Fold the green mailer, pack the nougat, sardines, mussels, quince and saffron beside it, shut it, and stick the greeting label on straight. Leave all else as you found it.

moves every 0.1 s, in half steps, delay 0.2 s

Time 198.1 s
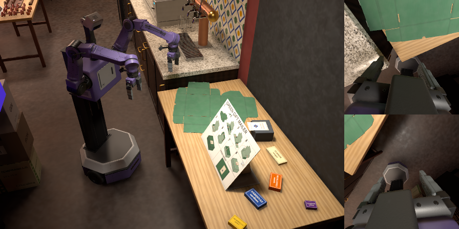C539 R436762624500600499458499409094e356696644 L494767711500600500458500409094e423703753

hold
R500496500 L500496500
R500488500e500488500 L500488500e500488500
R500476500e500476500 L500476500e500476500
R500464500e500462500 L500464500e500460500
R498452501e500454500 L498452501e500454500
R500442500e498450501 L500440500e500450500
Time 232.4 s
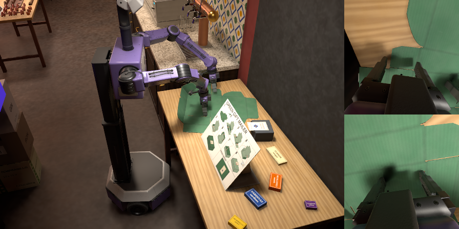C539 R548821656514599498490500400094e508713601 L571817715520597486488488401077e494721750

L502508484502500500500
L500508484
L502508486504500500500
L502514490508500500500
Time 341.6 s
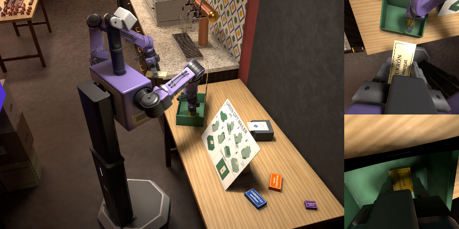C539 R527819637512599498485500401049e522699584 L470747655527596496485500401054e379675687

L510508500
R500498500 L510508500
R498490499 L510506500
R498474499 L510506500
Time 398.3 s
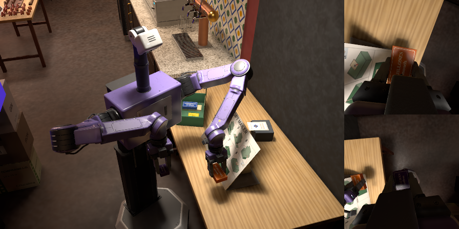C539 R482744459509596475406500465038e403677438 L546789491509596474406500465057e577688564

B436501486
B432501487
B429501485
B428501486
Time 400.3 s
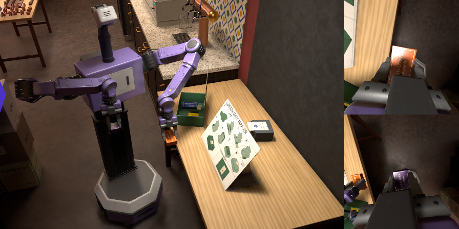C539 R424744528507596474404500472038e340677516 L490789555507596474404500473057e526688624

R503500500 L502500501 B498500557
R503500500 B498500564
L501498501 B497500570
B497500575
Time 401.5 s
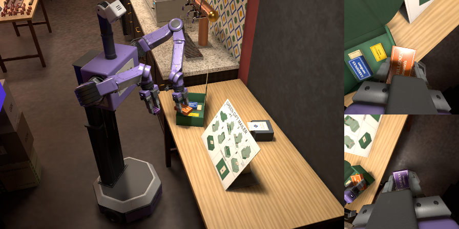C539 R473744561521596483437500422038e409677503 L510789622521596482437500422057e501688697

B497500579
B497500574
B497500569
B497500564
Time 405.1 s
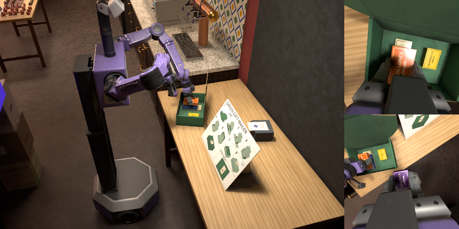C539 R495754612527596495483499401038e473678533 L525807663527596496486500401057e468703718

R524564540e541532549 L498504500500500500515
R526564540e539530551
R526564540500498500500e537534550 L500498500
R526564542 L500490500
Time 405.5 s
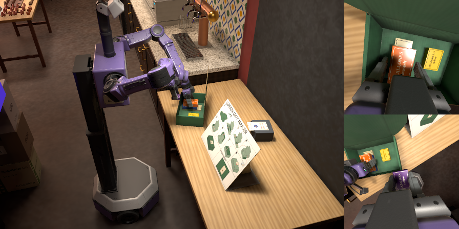C539 R500766619527596495484499401038e480682542 L524809663527596496486500401072e469705718

R526564540502496498500 L500476500
R526564540 L504442503500502498500
R526564540e525542546 L509412509500502498503e478454525
R524562540e523544546 L530410531497508491500
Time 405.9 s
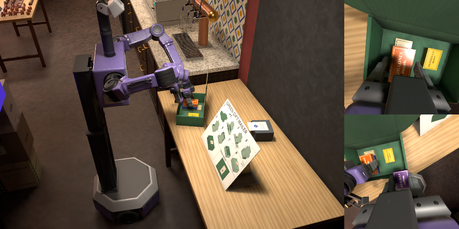C539 R504777626527596495485499401038e487688552 L525807663527596496486500401072e469704718

R524562542e521548548 L550430558494512487503
R526564542e519550549 L560460586493518481500
R526562540500498500500 L557476604491518478503
R518542527 L545486612491520478500
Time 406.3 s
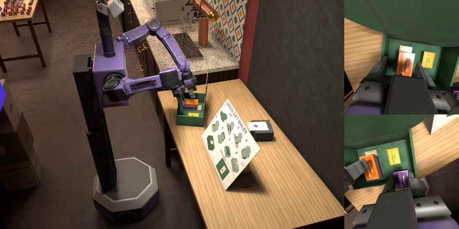C539 R509788633527596496485500401038e491696560 L530793669533594492481499402078e464698724

R508520513 L539488613491518478503
L535490613493520479500e440540572
L538490611493518477503
L546488610493520477500
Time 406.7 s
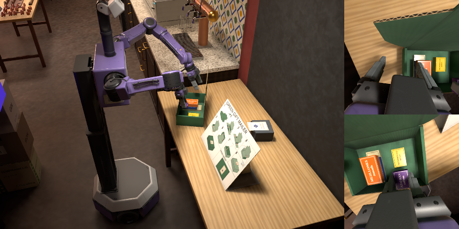C539 R512795638527596496486500401038e493702566 L539790688543589483469497405084e455701738

L557484606491518476503
L574476586491520476500
L588466560491520476504
R500500498 L602456522493520477500
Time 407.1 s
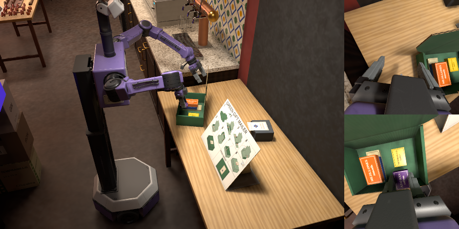C539 R512795638527596496486500401038e493702566 L547788708552581473458497409090e446709748

L603454490493518479500
L572468477494514485500
L535484483
L507494493501502496500
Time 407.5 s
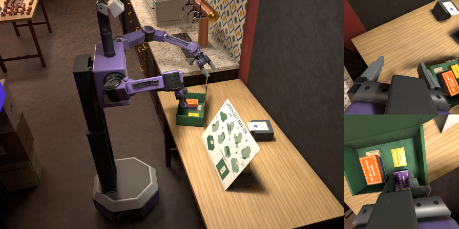C539 R512795638527596496486500401038e493702566 L564780712558572463447499415094e451718744

hold
hold
R500536500
R500572500 L502502498
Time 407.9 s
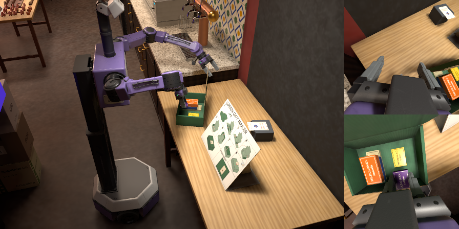C539 R512795638527596496486500401038e493702566 L567779711559571462446500416094e453719742

R498602500e509564522
R498600500 Le500510500
R498584500
R498562500
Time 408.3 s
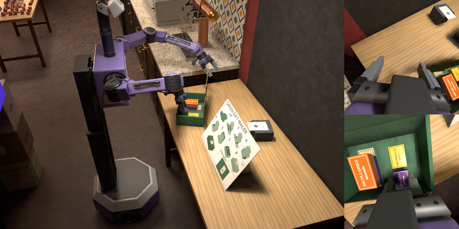C539 R512807638527596496486499401038e494707569 L567779710559571462446500416094e454719742

R500538500
R500520500
R500510500
R500504500500502500516
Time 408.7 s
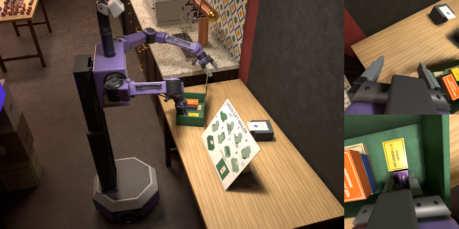C539 R512818638527596496486500401038e494716572 L567779710559571462446500416094e453720742

hold
hold
hold
R500496500
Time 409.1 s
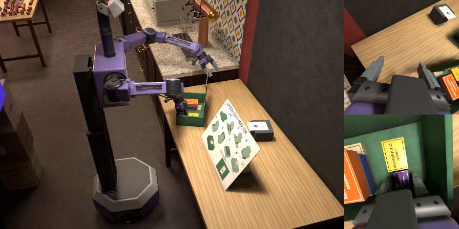C539 R512819638527596496485500401054e494717572 L567779710559571462446500416094e453720742

R500488500
R500474500
R500438500e499458482
R502400500500500500497e497440477
R510374502e493424469
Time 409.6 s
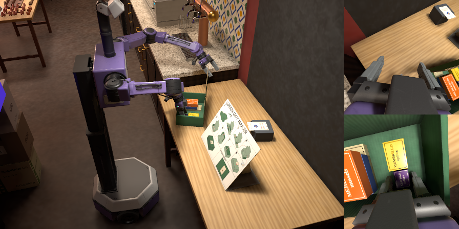C539 R512816638527596496485500401054e494715572 L567779710559571462446500416094e453720742

R520368503500500498492e490426474
R537374510498500498500e489438482
R552378514498500498491e487444490 L500498500
R560380517498500498500e488452498
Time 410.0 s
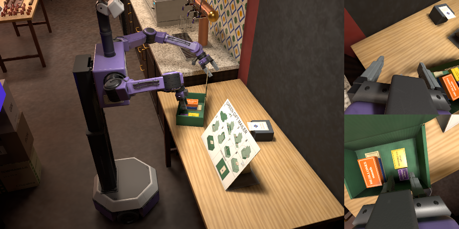C539 R514795638528596497485501401043e493704567 L567779710559571462446500416094e453720742

R554378518498500498492e486452500
R540372518499500496500e483450503
R528368516499500496491e479446503
R518366513e477444503
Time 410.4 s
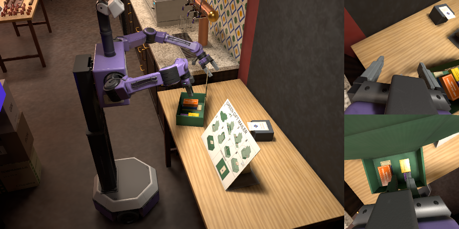C539 R523773642529596496486500401026e491695566 L567779710559571462446500416094e453720742

R519368509500500498492e477448505
R538378504499500496500e481460507
R563396500499500496492e490478515
R594426494499500496500e500500524
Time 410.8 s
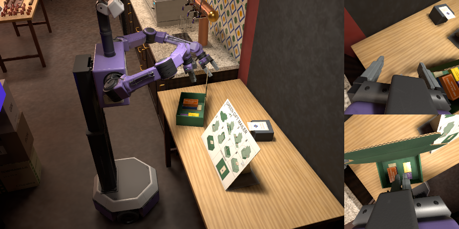C539 R527750644531595496486500401008e487685566 L567779710559571462446500416094e453720742

R608454492e508516530
R584480491e509520524
R543494495
hold
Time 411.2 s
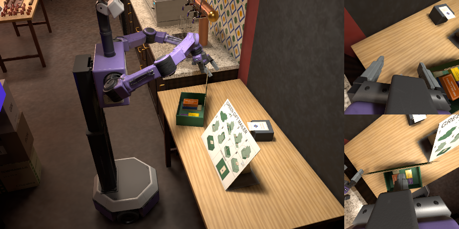C539 R543737643533594495486500401000e486683570 L567779710559571462446500416094e453720742

hold
R498500500500500498500
R502502500
R508516499
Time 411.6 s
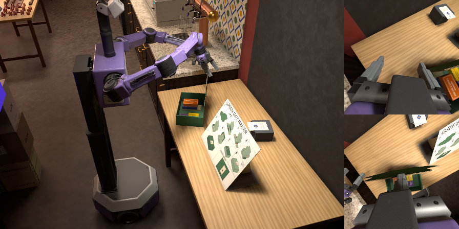C539 R546736642533594495486500401000e487685571 L567779710559571462446500416094e453720742

R510528498
R507530497
R498522500
R486516502
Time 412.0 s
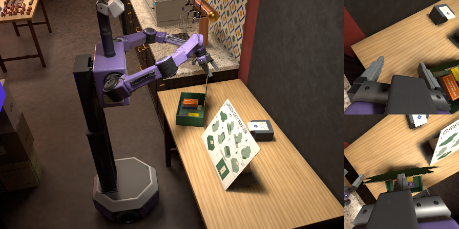C539 R547739642534594495486500401000e487686572 L567779710559571462446500416094e453720742

R471514504
R461520506e500496488
R456526507e500498488
R463530506e502502490
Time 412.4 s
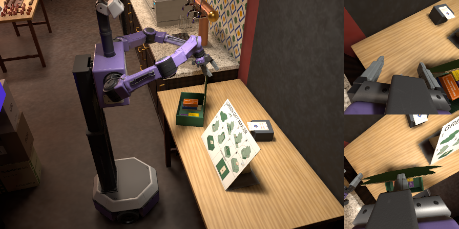C539 R544741643534594495486500401000e487686571 L566779710559571462446500416094e453720742

R471534504
R481534503
R490534502
R490536502
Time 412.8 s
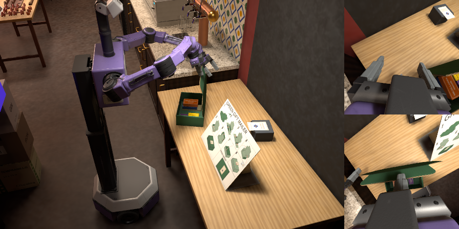C539 R537742644535594496486501401000e487684569 L566779710560571462446500416094e453720742

R488536502
R483538503
R481542503
R486552502e508520499
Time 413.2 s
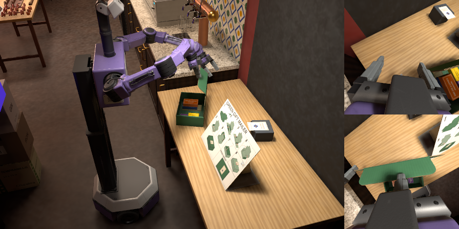C539 R534747644534594495486500401000e487684569 L567779710559571462446500416094e453720742

R492562501e512526502
R502572500e514532504
R507566497e512528504
R499512492e501504492
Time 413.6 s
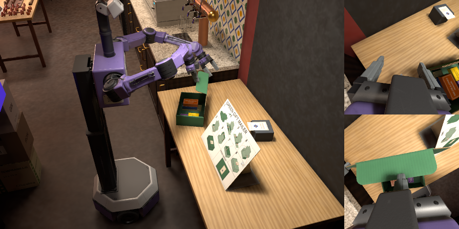C539 R531755645534594495486500401000e488687568 L566779710559571462446500416094e453720742

R488448484500500500510e489474478
R472404473500498498507e476448462
R457404461501496494507e469444449
R449436437500490490500e469458422
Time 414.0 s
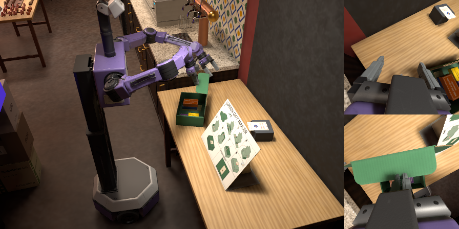C539 R531755643534594496486501401010e488688567 L567779711559571462446500416094e453720742

R451472413500488486521e469478396
R466502394500484486500e470504378
R483516384500484484511e465522371
R500524381500484484500e461540371
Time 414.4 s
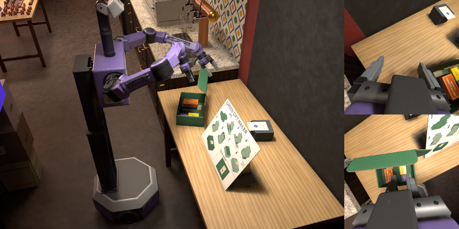C539 R522745632541591498492502400027e483680554 L567779710559571462446500416094e453720742

R510530382500484484511e455554374
R518534383500484484500e448566381
R526538387500484484511e438574387
R533542390500484484500e431580396
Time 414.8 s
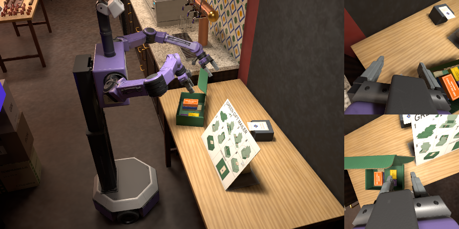C539 R523749611550587504503503400049e476686531 L567779710559571462446500416094e453720742

R539548395500484484512
R545556404500486484500
R552564413500486484511
R561572431501484482500
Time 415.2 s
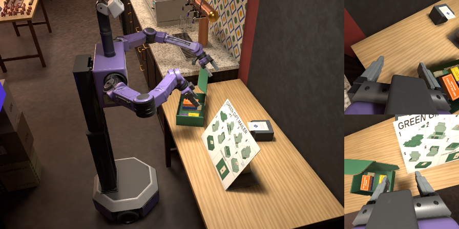C539 R529756592557581510513503401072e465700512 L567779710559571462446500416094e453720742

R569580448501484482511
R573588471501484482500
R571588489501484482500
R549562499
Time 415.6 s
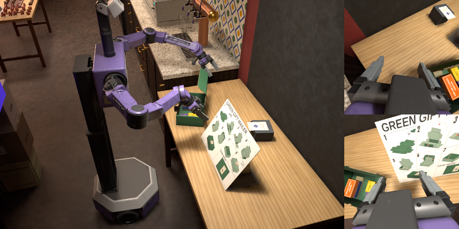C539 R540769580564575516523502403094e456709505 L567779710559571462446500416094e453720742

R524530502
hold
R500498502
hold
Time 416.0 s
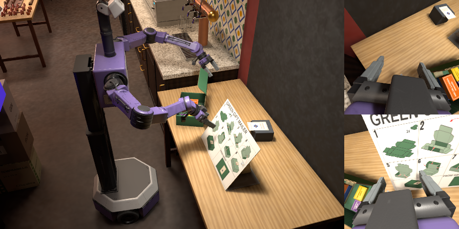C539 R548780579567571520529500404094e460712507 L567779710559571462446500416094e453720742

R503500505 L503500496
R516500517 L511500481
R526500528 L515500466500502500500
R523500534 L512500459
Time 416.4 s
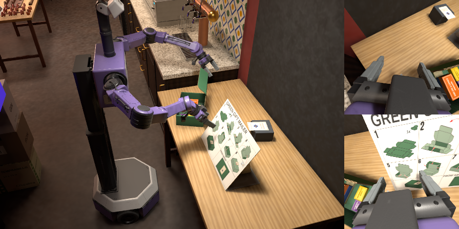C539 R548779579568571520529500404094e461712507 L567779710559571462446500416094e453720742

R514500530 L503502466
R496500524 L491500476
R481498519 L478498484
R469498517 L465496491
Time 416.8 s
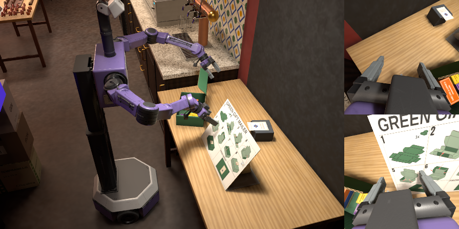C539 R552779585568571520529500404094e466710511 L569779704559571461445500416094e456720739

R463496519 L457496491
R458496524 L451496486
R457496532e500508500 L451496478
R459496540 L450498468
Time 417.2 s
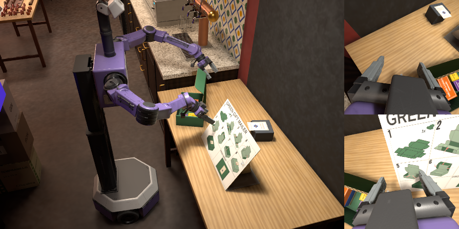C539 R547779588568571520529500404093e466710511 L563779703559571462445501416093e453717742

R464496547 L455498465
R475498547 L461498464
R481500548 L469500463
R485502542 L475502464
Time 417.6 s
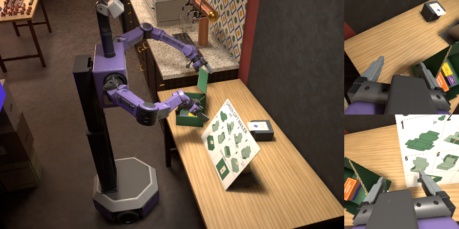C539 R539779594568571520529500404093e467711512 L555779698559571461445500417093e448713747

R488502539 L479504466
R495502532 L486502470
R500502524 L492502474e507494495
R495504517e512504512 L491504482e500496500
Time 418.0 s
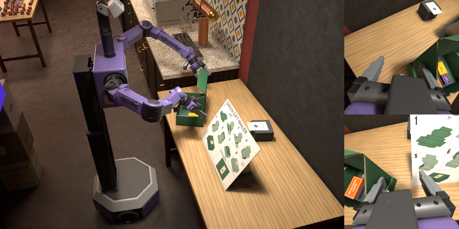C539 R537779601568571520529500404093e472710516 L550779692559571461445500416093e447709747

R486506512 L483508491e495502505
R472512508 L472512500
R465516507 L463518502
R458522508 L457524503
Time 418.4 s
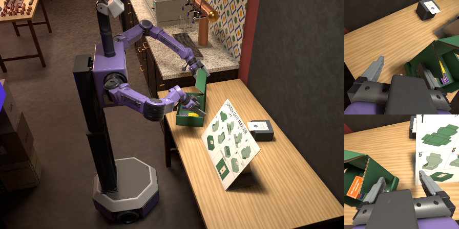C539 R535779604568571520528500404093e474711518 L548779690559571461445500416093e447708747

R454530509 L455530505
R454538509 L455538505
R454544507 L457544505
R458548508 L459550504
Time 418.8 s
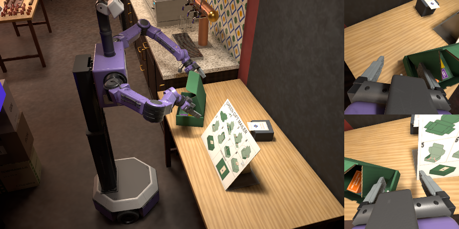C539 R528783605568570520528500404093e474712518 L541783691559570461445500416093e443708750

R463552506 L463554504
R471554506 L469554503
R477552505 L477552503
R486536502 L486536502
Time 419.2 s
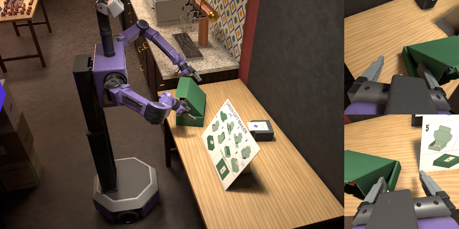C539 R521791606568570520528500404093e475716519 L534791692559570461445500416093e440710752

R494520501
L498506500
hold
hold
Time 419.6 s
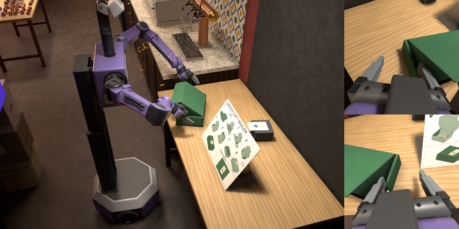C539 R519797607568570520528500404093e477720521 L531797692559571461445500416093e439713753

hold
R494500497 L497502504
R491500491 L495502509
R492500489 L494502513
R494498485500500500495 L498500516500500500494e493496503
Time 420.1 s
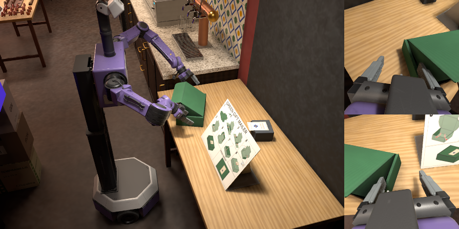C539 R519797607568571520528500404093e476720521 L531797693559571461445500416093e439713753

R498484473 L512496528502504502500e502496498
R502470460500502502500e462486460 L530490543506508503500e500504502
R507454453499506504491 L543482549508514503488e502512498
R515432468499510508500e468486473 L558470531509524505500e522520487
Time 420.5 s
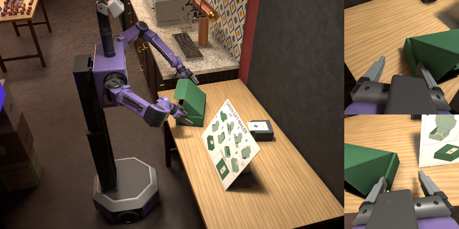C539 R517797604568571520529500404088e474720518 L531797696559571461445500417087e438713753

R524402490499512508490e484458487 L572452507511534510487e547516473
R527384508498514510500e502448502 L576436479512540512500
R524376518498514510490e512436514 L567426460514542512488
R512376526498514512500 L549420443517542511500
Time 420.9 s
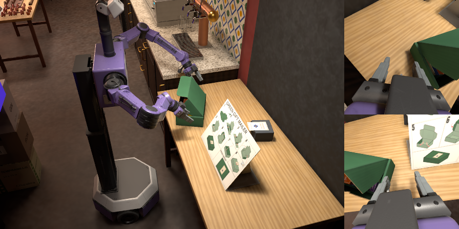C539 R519785598566573517524501403069e467715512 L540792702551575458435502424063e441715751

R497376534498514512490 L531420428517542511487
R477384547498514512500 L511430415517542511500
R458398562498516512490 L497444404516542513487
R442422576498516510500 L486466397516542513500
